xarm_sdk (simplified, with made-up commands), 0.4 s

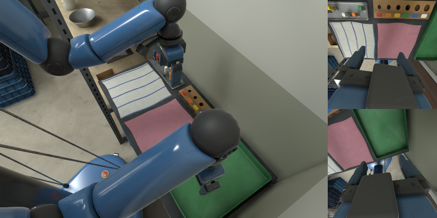R 456 -181 206, 0 0 -100, 0 -100 0, 94. L 514 139 231, 0 0 -100, 0 -100 0, 94. Base. Camera 341 -271 695, 19 51 -84, 93 -37 -1
right.set_servo_cartesian([456.2, -180.5, 205.5, -179.7, 0.1, 0.0])
right.set_gripper_position(850)
left.set_servo_cartesian([514.4, 139.0, 231.2, -179.8, 0.2, 0.0])
left.set_gripper_position(850)
base.move(0.0, 0.0, 0.0)

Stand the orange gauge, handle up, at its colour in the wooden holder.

right.set_servo_cartesian([454.8, -178.1, 206.5, -180.0, 0.0, 0.0])
left.set_servo_cartesian([512.9, 141.5, 231.4, -180.0, 0.0, 0.0])
base.move(-0.7, 0.8, 0.1)
